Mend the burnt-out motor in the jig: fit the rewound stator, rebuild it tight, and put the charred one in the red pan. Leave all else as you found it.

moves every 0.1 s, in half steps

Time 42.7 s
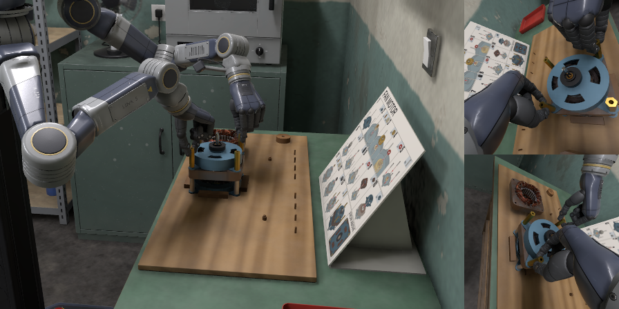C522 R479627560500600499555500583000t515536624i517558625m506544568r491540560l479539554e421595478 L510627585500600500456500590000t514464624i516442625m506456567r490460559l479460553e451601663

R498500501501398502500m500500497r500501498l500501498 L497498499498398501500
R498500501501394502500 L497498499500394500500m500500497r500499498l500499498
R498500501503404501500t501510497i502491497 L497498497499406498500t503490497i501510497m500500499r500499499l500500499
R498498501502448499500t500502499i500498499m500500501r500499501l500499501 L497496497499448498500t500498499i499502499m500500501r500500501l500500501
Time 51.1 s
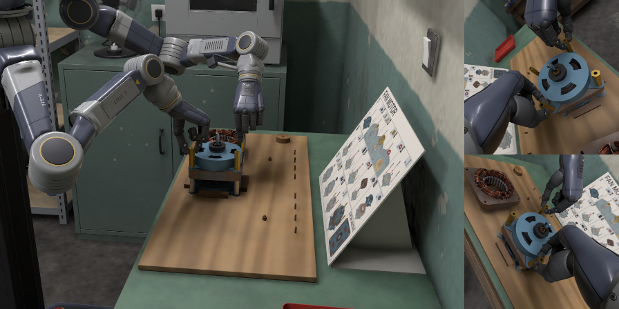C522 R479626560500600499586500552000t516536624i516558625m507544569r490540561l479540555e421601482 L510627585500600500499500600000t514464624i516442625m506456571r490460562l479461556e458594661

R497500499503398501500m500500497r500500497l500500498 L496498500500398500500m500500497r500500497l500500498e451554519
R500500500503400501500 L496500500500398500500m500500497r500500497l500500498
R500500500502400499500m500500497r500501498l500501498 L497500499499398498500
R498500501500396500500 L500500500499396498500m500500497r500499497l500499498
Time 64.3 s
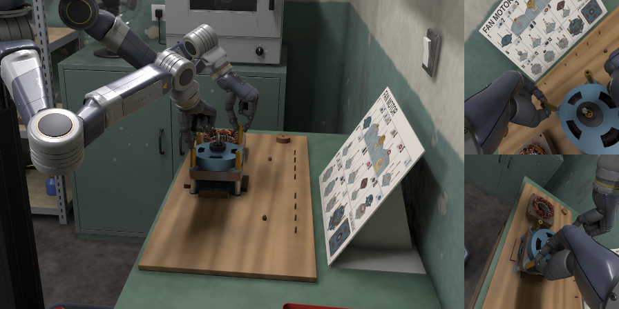C522 R480622560500600500535500594000t515542622i518550623m507545564r490541557l478541551e425589477 L510620585500600500404500528001t517464624i518443625m506455563r490457556l478459551e452604655

R498484501
Ri499500502
Rt501503500i501497499m500500502
Rt500503501i500498500
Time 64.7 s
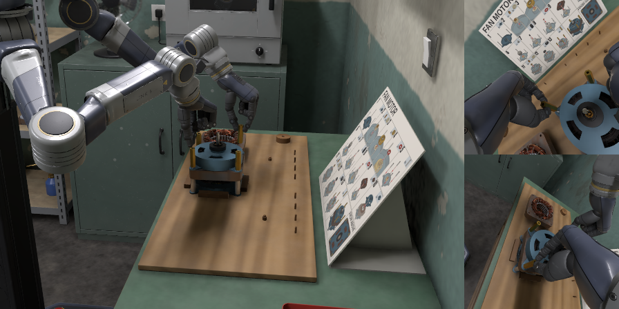C522 R480620560500600500535500594000t515538624i517551625m506544574r490540566l479539559e426588476 L510620585500600500404500528001t517464624i518443625m506455563r490457556l478459551e452604655

Rt500504500
Rt500505500i500499500
Rt500505498i501495498
R498498501500524500500t500502499i500497499
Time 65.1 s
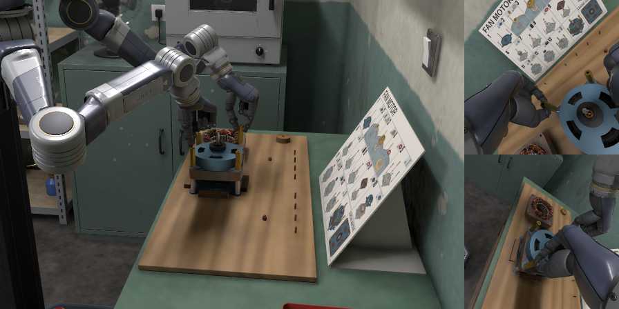C522 R480621560500600500538500593000t515540624i517551625m506543574r490540566l479539559e426588476 L510620585500600500404500528001t517464624i518443625m506455563r490457556l478459551e452604655

R498498501500560500500t500496499i499504500
R496498502500582500500t500491500i498511500
R496500502499588498500t500490500i498513500
R498498501499590498500
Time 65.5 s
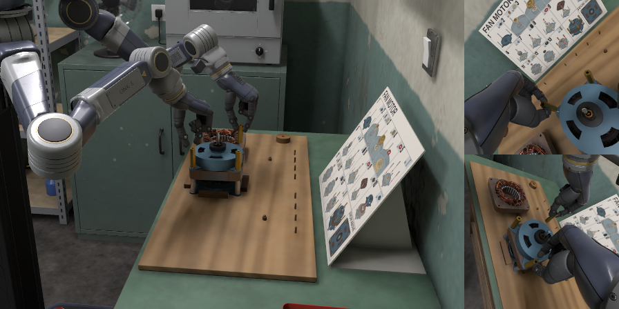C522 R479621560500600500584500554007t515531624i515562625m506543574r490540566l479539559e424591477 L509620585500600500404500528001t517464624i518443625m506455563r490457556l478459551e452604655

R499498503500590500500
R499502503500566500500i500502500
R500506500499530498500
R499512498e503498501
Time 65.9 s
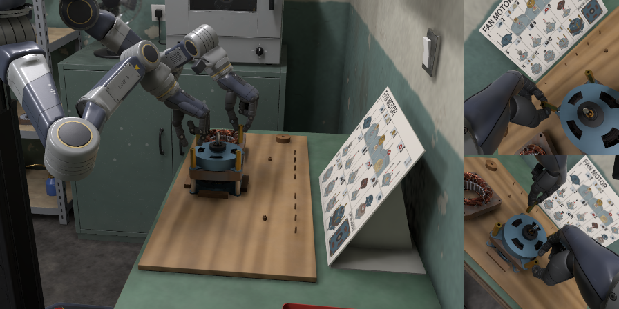C522 R480621560501600500598499518010t515529624i515565625m506544574r490540566l479539559e429596484 L510620585500600500404500528001t517464624i518443625m506455563r490457556l478459551e452604655

R498516496e497500497
R498518496498500501500e494506501
R500516500e494506501
R501514502 Lt503485495
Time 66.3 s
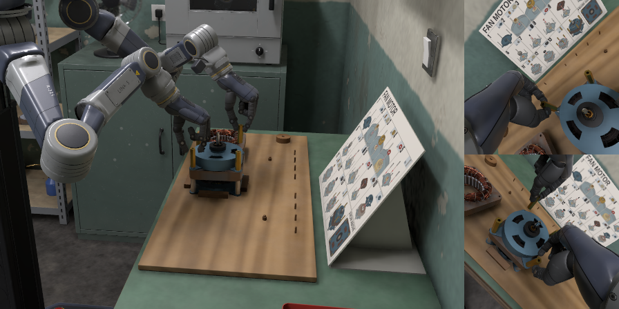C522 R480625560500600500598500518010t515529624i515565625m506544574r490540566l479539559e428596484 L510620585500600500404500528001t517464624i518443625m506455563r490457556l478459551e452604655

R498512501i500499500
R497508499t500505500i500495500
hold
Ri500495500
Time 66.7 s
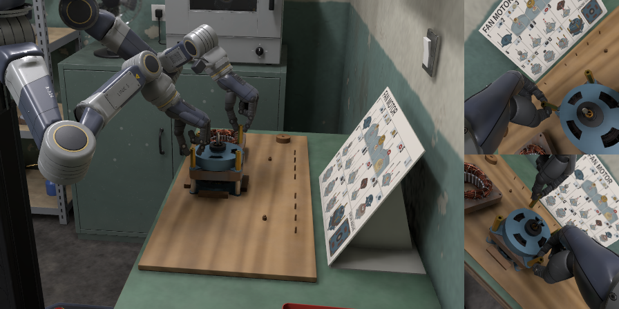C522 R480627559500600500598500518004t515533624i515560626m506543574r490540566l479539559e427597484 L510620585500600500404500528001t519465624i518443625m506455563r490457556l478459551e452604655

R496498502500498500500t500504500i501495500
Ri501495500
R498498501t501500500i500498499
Rt501507498i501492497m500500499r500500499l500500499
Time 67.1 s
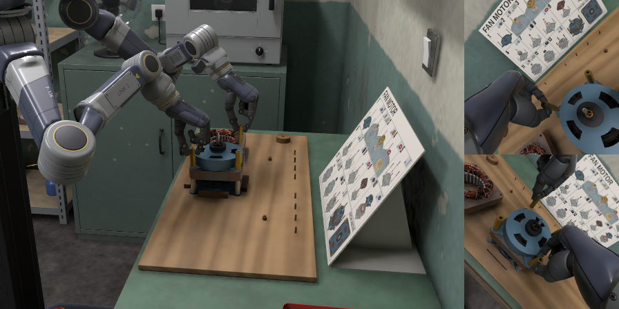C522 R480627560500600500598500519002t515533625i516558626m506543574r490540566l479539559e427597484 L510620585500600500404500528001t519465624i518443625m506455563r490457556l478459551e452604655

R498500501500474500500t501514495i502487495m500500497r500500497l500500497
R498500501500430500500t502517494i503484494
R497500499500408500500m500500497r500500497l501500497 Lt500485495
R497500499501406502500i503484494m500500497r500500497
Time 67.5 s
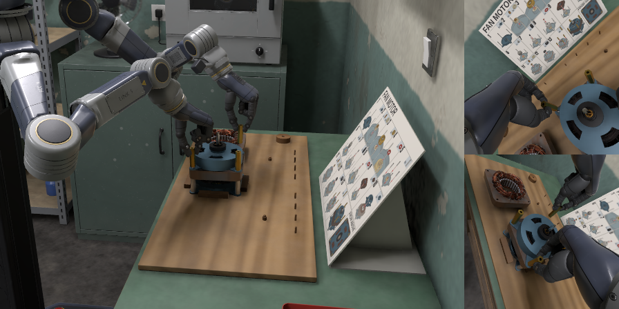C522 R480627560500600499581501558000t515535624i517557625m506544571r490540562l479539556e423592477 L510620585500600500404500528001t519465624i518443625m506455563r490457556l478459551e452604655

R497498499501408502500m500500497l501501498
R500498500502410499500m500500497r500500497l500500498
R500498500502410499500
R498498501503404501500t502516494m500500497r500501497l500500498
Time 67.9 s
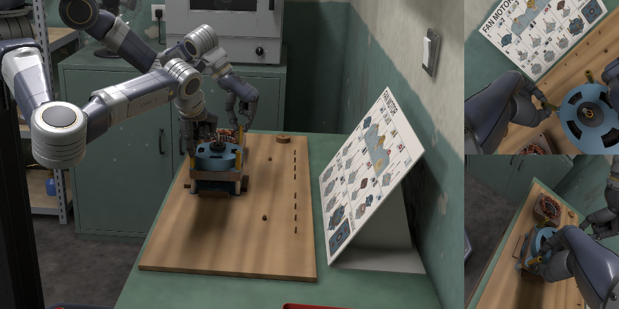C522 R480627560500600499516501599000t515535624i518557626m506544567r491540559l479539553e427585476 L510620585500600500404500528001t518465624i518443625m506455563r490457556l478459551e452604655

R496498502501398502500t502514495i501485494e565482544
R496498502500426500500t501506498i500493498m500500499r499500500
R499498503t500499500i501500500m500500502r500499501l500500501
Rt500498500i501502500
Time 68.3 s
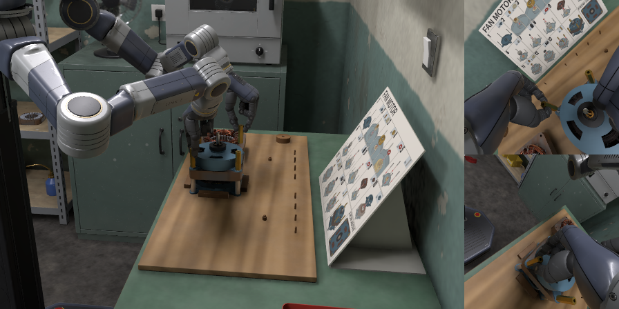C522 R480627560500600500474500597002t515533624i518558626m506544567r490540558l479540553e436583482 L510620585500600500404500528001t518465624i518443625m506455563r490457556l478459551e452604655

R497498499500504500500t500497500i500503500r500500501
R497498499500534500500t500497500i499504500
R498500501500576500500r500500501l500500501e454508463
R497500499500596500500i499503500m500500502r500500502l500500502
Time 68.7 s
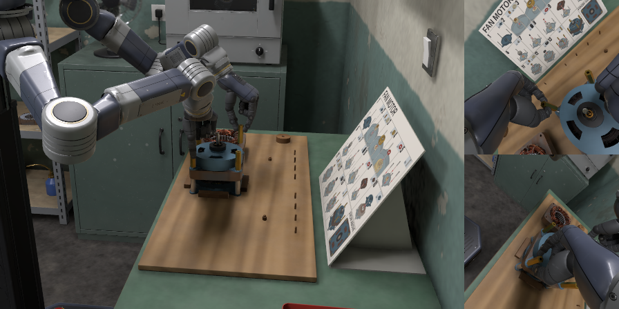C522 R480627560500600499512501599007t515530624i517562626m506544568r490540559l478540554e431584478 L510620585500600500404500528001t518465624i518443625m506455563r490457556l478459551e452604655

R496498500500596500500m500500505r500500504l500499504e448528477
R494498502500594500500i498502500m500500505r500500504e455566506
R497498503499596498500m500499503r500501503l501500503e470568522
R498498501499598498500m500500502r500500502
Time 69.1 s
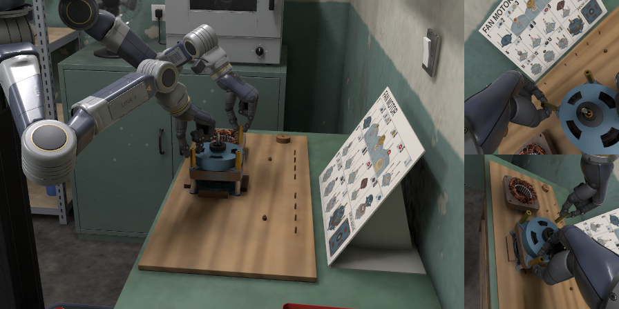C522 R480627560500600500575500566008t515530624i515564626m506543573r490540564l479539558e421594477 L510620585500600500404500528001t518465624i518443625m506455563r490457556l478459551e452604655

R498498501500600500500r500500502l500500502
R498500501500602500500t500503501i500494500
R498500501499604498500t500504501m500500501
R496500502497598499500t500505500i501493500e557522582
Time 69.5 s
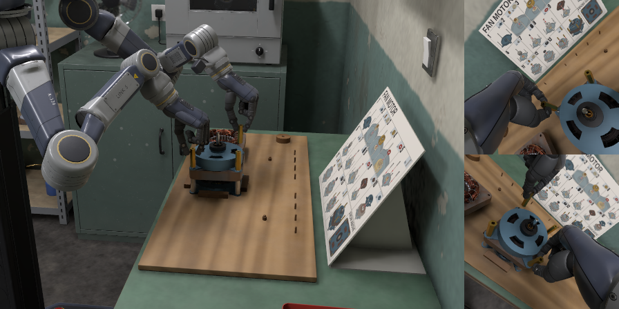C522 R480627560500600501600500504004t515532625i515560626m506543574r490540566l478539560e426604489 L510620585500600500404500528001t518465624i518443625m506455563r490457556l478459551e452604655

R496500502498564501500t500506500i501493500
R498500501498526501500t501503499i501497499 Lt499485495
Rt501508497i501491496m500500499r500500499l501500499
R496500500498492501500t502515494i502485493m500500497r500500497l501500497
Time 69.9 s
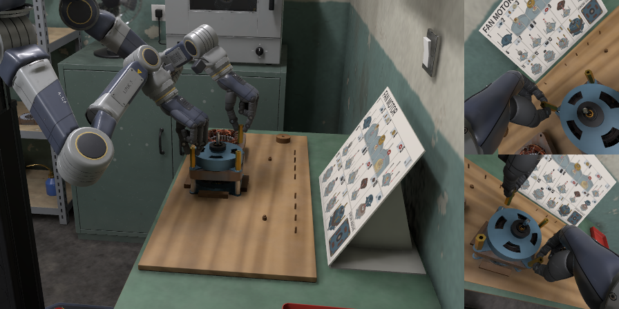C522 R480627560500600501597500475001t515534624i516557626m506543574r490540565l479539559e431605497 L510620585500600500404500528001t517465624i518443625m506455563r490457556l478459551e452604655

R497500499498452501500t502519493i503482492
R498500501498412501500t502518494i503483493m500500497r500500497l501500497e454476424
R497500499500394500500m500500497r500500497
R497498499500392500500m500500497l500500498
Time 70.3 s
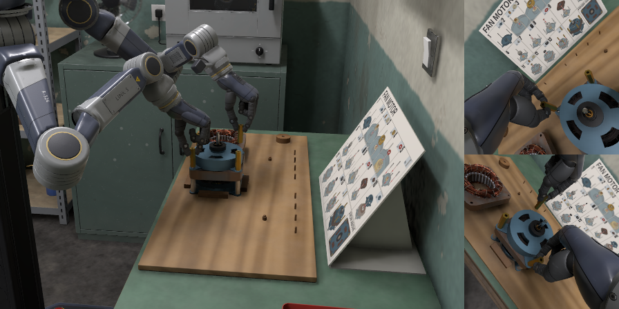C522 R480627560500600499592501539000t514535624i516556625m506544570r491540561l480539555e424600484 L509620585500600500404500528001t516464624i518443625m506455563r490457556l478459551e452604655

R497500499500396500500m500500497r500500497l500500498
R498500501503400501500
R500498500503404501500m500500497r499501497l500501498 Lt502485495
R500498500502404499500
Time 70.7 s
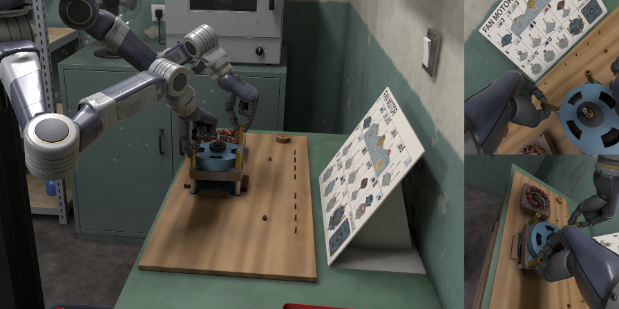C522 R480627560500600499549501587000t514535624i516556625m506544567r490540558l479539553e423591476 L510620585500600500404500528001t516465624i518443625m506455563r490457556l478459551e452604655

R498498501502400499500t503518494m500500497l500501498
R499498503503396501500
R499498503501412502500m500501498r500501499l500501499
R499496503500454500500
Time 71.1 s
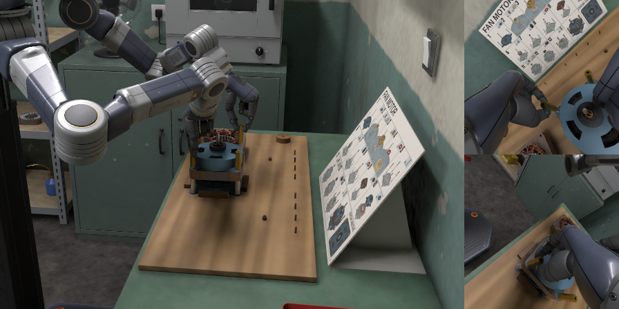C522 R480627560500600500479500598000t515535624i516556625m506544564r490541557l478540551e434587483 L510620585500600500404500528001t517465624i518443625m506455563r490457556l478459551e452604655

R498494501e513488505
R496492500m500500499r500502499l500501500
hold
R498496501
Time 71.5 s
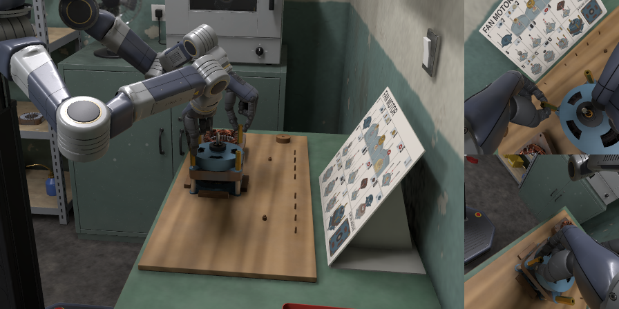C522 R480626560500600500474500596001t515535624i516556625m507545563r490543556l478542551e436585483 L509620585500600500404500528001t517465624i518443625m506455563r490457556l478459551e452604655

hold
hold
hold
R497490499 L503498501500506500500
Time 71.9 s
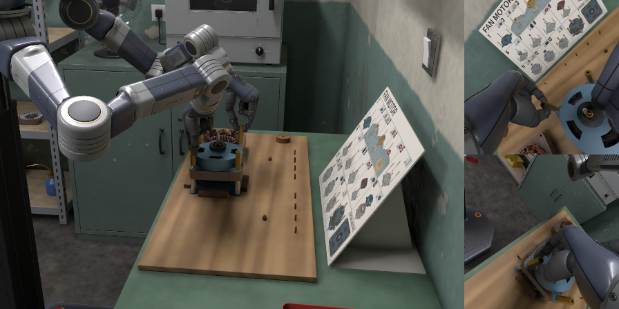C522 R480626560500600500474500596001t515535624i516556625m507545563r490543556l478542551e436585483 L510620585500600500404500528001t517465624i518443625m506455563r490457556l478459551e452604655

R497480499 L507498501500516500500
R502470495 L516498502500528500500
R510468489 L525496502500538500500
R527480471 L532496504499546498500
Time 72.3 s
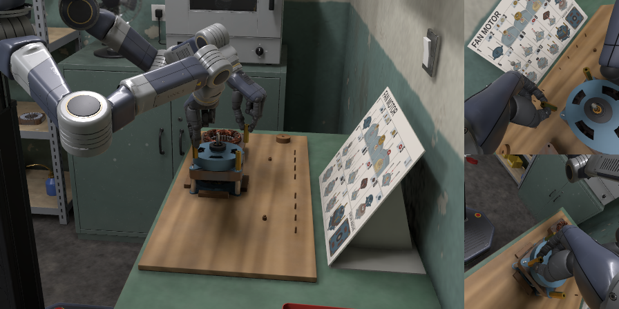C522 R482620558501600500474500596001t515535624i516556625m507545563r490543556l478542551e437583483 L514620585500600500414500550001t517465624i518443625m506455563r490457556l478459551e453602657

R541492454 L535496505499554498500
R559498444501506502500e512480502 L537496504500556500500
R570498441500512500500e516478506 L537496504500556500500
R580498448499522498500e521480513 L536498502497556499500
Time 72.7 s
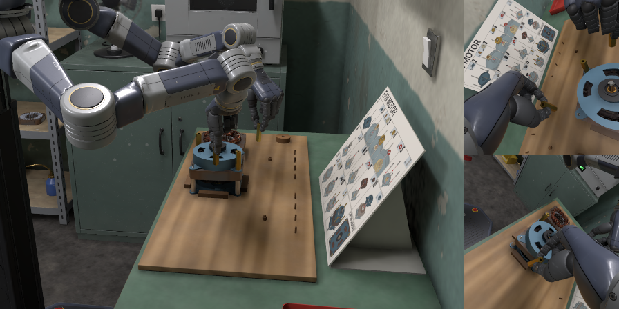C522 R496619545500600500480500598001t515535624i516556625m507545563r490543556l478542551e439579483 L523620586500600500442499582001t517465624i518443625m506455563r490457556l478459551e457596659

R586502456500532500500e523482518 L536504502497556499500
R586510463500534500500e526484524 L529528503499550498500
R578526468499532498500 L523554503499538498500
R552554480499524498500 L512572502500522500500
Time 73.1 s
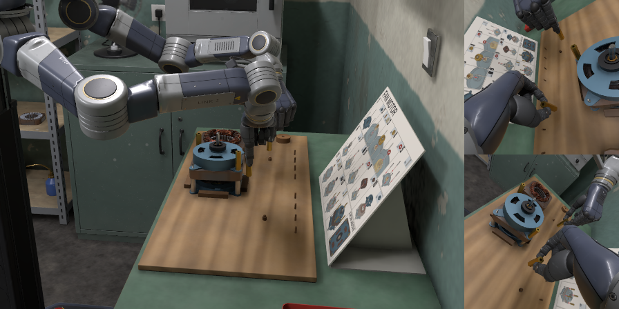C522 R515624537499600501505499600001t515535624i516556625m507545563r490543556l478542551e444576488 L530628586500600499472500596001t517465624i518443625m506455563r490457556l478459551e462592653

R525580492499514498500 L501574502
R507582497 L496562502
R498566501 L496546502501500497500
R496544502 L496530500t503485495
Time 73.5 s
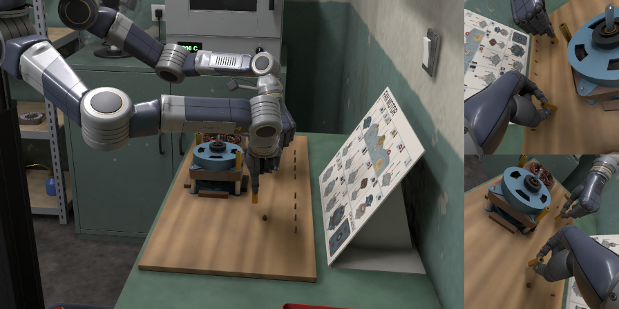C522 R517640537500600501508500600001t515535624i516556625m507545563r490543556l478542551e444583492 L530641586500600500474500597001t517465624i518443625m506455563r490457556l478459551e460596651

R496530502 L496520500
R498520501 L498516501
R498516501e505498507 L498514501
R498508501 L498506501
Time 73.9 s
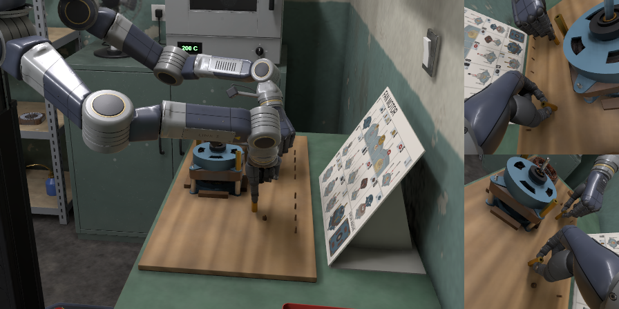C522 R517645537500600500508500600001t515535624i516556625m507545563r490543556l478542551e444585493 L530645586500600500474500597001t519465624i518443625m506455563r490457556l478459551e459598650

Rt503514496i502488496 Lt500489497i500513495
Rt501505499i501496499 Lt500496499i500504499
Rt500499500i500501500 Lt500501500i501499500
Rt500498500i500502500 Lt500502500i501498500
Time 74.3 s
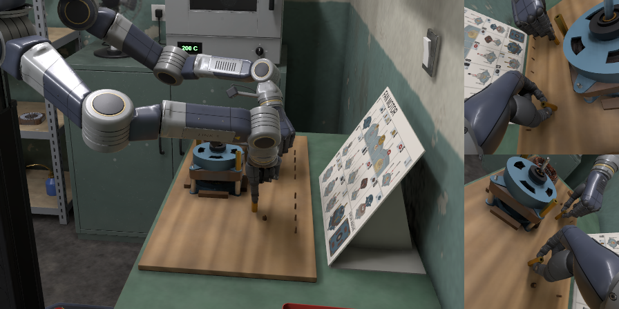C522 R517645537500600500508500600003t515534625i516558626m507545563r490543556l478542551e444585493 L530645586500600500474500596003t518466625i518442625m506455563r490457556l478459551e459598650

Rt500497500i499502500 Lt500503500i500497500
Rt500496500i499503500 Lt500504500i500496500
Rt500495500i499506500m500499505r500498504l501498502 Lt499504500i499495500m500501505r500501502l500500503
Rm500499504l500499503 Lt498503500i498496500m500500506r500502506l500501503
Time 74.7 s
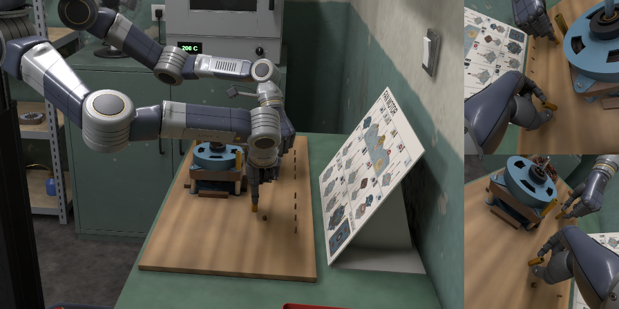C522 R517645537500600500508500600008t514530625i515562626m507544564r490542557l478541552e444585493 L530645586500600500474500596009t518470625i518437625m506455564r490458557l478459552e459598650

Rm500499507r500498506l501498506 Lt498501500m500500506r500501504l501502506
Rt501500500m500500505r500500504 Lt498501500m500500502l501501503
Rr500500504l500500503 Li499500500m500500502r500500502l500500503
Rm500500502l500500502 Li499500500m500500502l500500502
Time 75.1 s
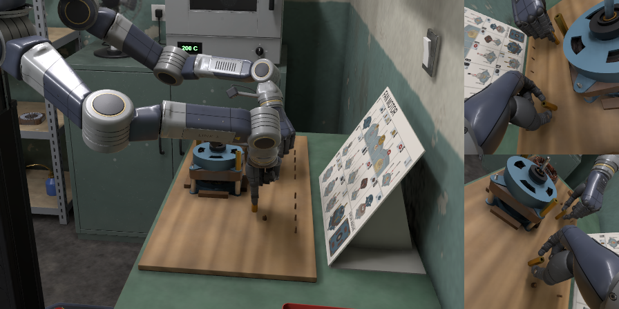C522 R517645537500600500508500600011t515528625i515565626m507544571r490541564l478540558e444585493 L530645586500600500474500596012t516472624i516435625m506456570r490459562l478460557e459598650

Rm500500502r500500502l500500502 Lt499500500m500500502r500500502
Rm500500502r500500502 Lm500500502r500500502l501500501
Rm499500502 Lm500500502r500500502l501500501
R496496502r500499501 Lm500500502
R496486502m500500501 L496486502r500500501l500501501
R496470502 L496470500m500500501r500501501e508486508
